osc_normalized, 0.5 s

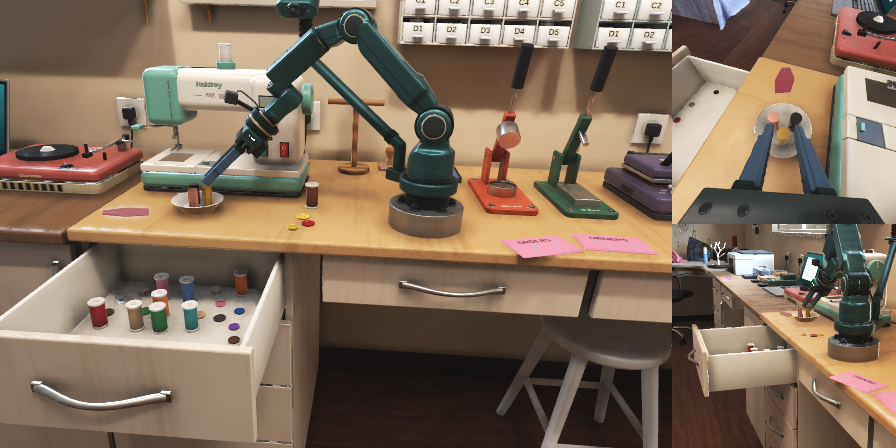R 301 -335 246, 60 -39 -70, -54 -84 0, 30. Camera 733 558 532, -61 -70 -37, -76 65 3

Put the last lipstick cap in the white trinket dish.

[-0.085, 0.058, 0.480, -0.010, -0.035, 0.062, -1.00]
